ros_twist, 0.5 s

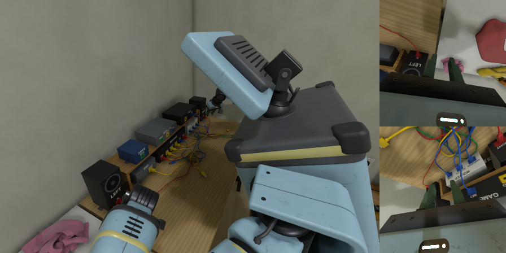R 524 -596 173, 43 -27 -86, 52 85 0, 35. L 470 284 140, 50 0 -87, 0 100 0, 28. Base. Camera 111 492 706, 41 -77 -48, -89 -46 -1

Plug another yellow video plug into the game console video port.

right_twist: {linear: {x: -0.107, y: -0.088, z: -0.082}, angular: {x: 0.01, y: -0.01, z: -1.39}}
right_gripper: {position: 0.035}
left_twist: {linear: {x: 0.000, y: 0.000, z: 0.000}, angular: {x: 0.00, y: 0.00, z: 0.00}}
left_gripper: {position: 0.028}
cmd_vel: {linear: {x: 0.000, y: 0.000}, angular: {z: 0.000}}
